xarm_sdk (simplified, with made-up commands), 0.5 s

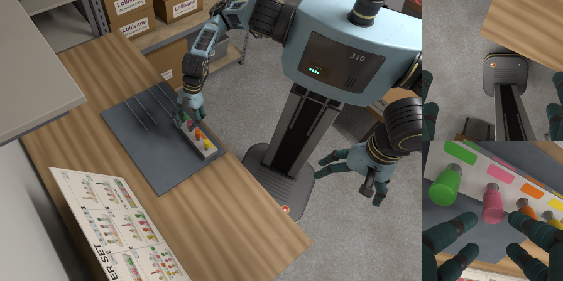R 316 -372 101, 34 6 -94, -10 99 3, 29, tips 18 -22 131, 19 23 131, -19 22 131, -19 -22 131. L 434 126 370, 0 0 -100, 0 -100 0, 112, tips 19 66 131, 19 -66 131, -19 -66 131, -19 66 131. Base. Camera 830 -38 965, -48 -22 -85, -48 88 4
right.set_servo_cartesian([316.0, -372.3, 101.3, 178.3, 20.1, -174.7])
right.set_gripper_position(217)
right.move_thumb(18.5, -22.1, 130.8)
right.move_index(18.6, 22.7, 130.9)
right.move_middle(-18.6, 22.2, 130.8)
right.move_ring(-18.6, -22.0, 131.2)
left.set_servo_cartesian([433.8, 126.1, 370.5, -180.0, 0.1, 0.0])
left.set_gripper_position(850)
left.move_thumb(18.6, 66.1, 131.0)
left.move_index(18.6, -66.1, 131.0)
left.move_middle(-18.6, -66.1, 131.0)
left.move_ring(-18.6, 66.2, 131.0)
base.move(0.0, 0.0, 0.0)

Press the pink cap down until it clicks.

right.set_servo_cartesian([316.1, -371.9, 111.0, 178.3, 20.0, -174.7])
right.set_gripper_position(215)
right.move_thumb(18.4, -21.7, 131.5)
right.move_index(18.6, 22.8, 131.1)
right.move_middle(-18.6, 22.4, 130.8)
right.move_ring(-18.6, -21.9, 131.3)
